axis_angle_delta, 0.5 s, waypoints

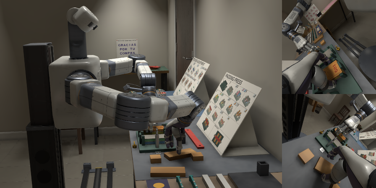R 415 -187 841, 0 0 -100, -31 95 0, 57, tips 15 11 125, 24 83 125, 6 84 125, -10 40 67, -22 39 60. L 335 43 856, 2 -1 -100, 1 100 -1, 59, tips 15 -10 124, 24 -83 125, 6 -83 126, -10 -41 59, -22 -41 53. Base. Camera 213 -1449 1328, 6 98 -21, 100 -7 -3

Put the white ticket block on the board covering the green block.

right gripper: 5.8; thumb: 0.0 0.0 0.0; index: 0.1 0.0 0.0; middle: 0.0 0.0 0.0; ring: -0.1 0.0 0.0; little: 0.0 0.0 0.0
left position: -0.2 1.5 2.4; gripper: 5.9; thumb: 0.0 0.1 0.0; index: 0.0 -0.1 0.0; middle: 0.0 0.0 0.0; ring: 0.0 0.1 0.7; little: 0.1 0.2 0.6
base: 0.0 0.0 0.0
